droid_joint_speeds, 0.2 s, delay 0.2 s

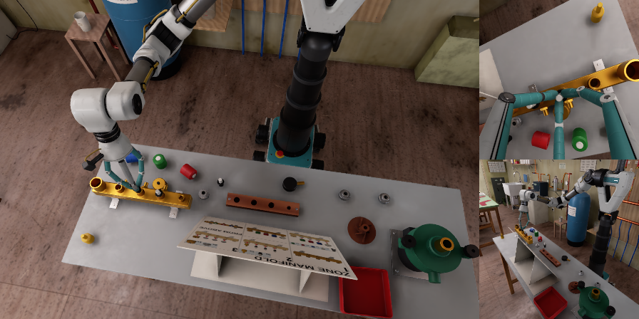R joints 18 46 -3 100 52 -96 151, 560 -481 122, 27 10 -96, -73 -62 -27, 6, tips 0 -8 198, 9 5 199, -8 4 198. Torso joints 471. Base. Camera 825 -108 947, -44 -9 -89, -18 98 -2

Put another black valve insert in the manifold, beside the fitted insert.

[-0.03, -0.04, -0.04, -0.10, -0.04, 0.11, -0.05, 0.96, 0.000, 0.000, 0.000, 0.005, -0.003, 0.003, -0.011, -0.006, 0.008, -0.001, 0.000, 0.000, 0.00]
